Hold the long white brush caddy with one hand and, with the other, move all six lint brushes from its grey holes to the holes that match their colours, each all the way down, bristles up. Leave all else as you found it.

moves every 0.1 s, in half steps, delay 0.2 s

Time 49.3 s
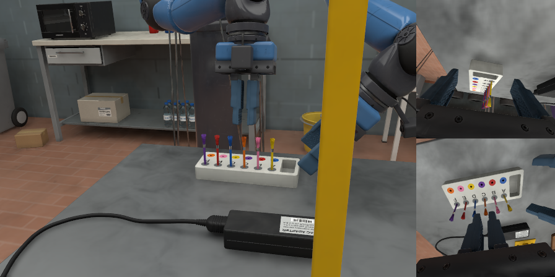C522 R511553398493597475596500473013e470508479 L536568395438576517473500404094e564495459

R498506490 L483522504
R498506493500500503500 L490512502
R498504496 L496506502
R500502497500500500500
L500500500
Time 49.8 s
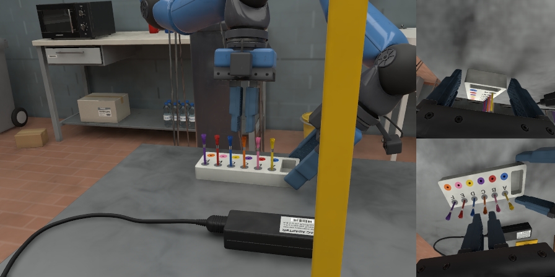C522 R510556395492597475596501473013e471507477 L531575396438577517473500404076e562494458

hold
hold
R500498500
R500502500500498500500
R502522501
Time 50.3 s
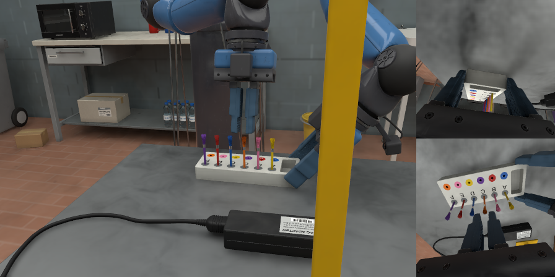C522 R510556395493597475596500473013e471507476 L531575396438577517473500404070e562494457

R502542501
R500540500
R500524500500500500487
R500512500
R500504500
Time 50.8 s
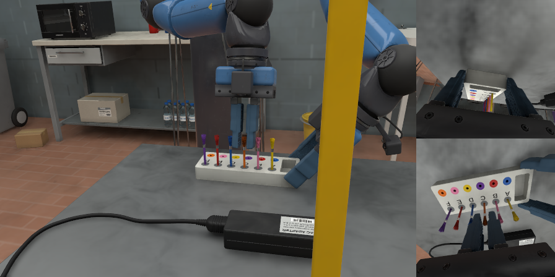C522 R510563395493597475597501474013e471507477 L531575396438577517473500404070e562494457

hold
hold
hold
hold
hold
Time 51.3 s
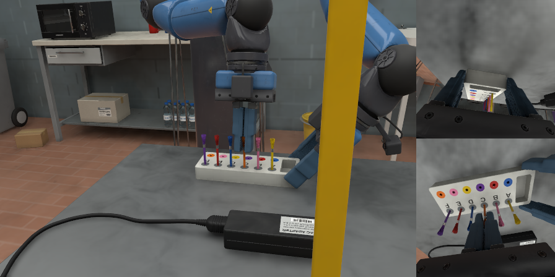C522 R510564395493597475597501474007e471507476 L531575396438577517473500404070e562494457

R500484500
R500468500
R500456500
R497454503
R488468511
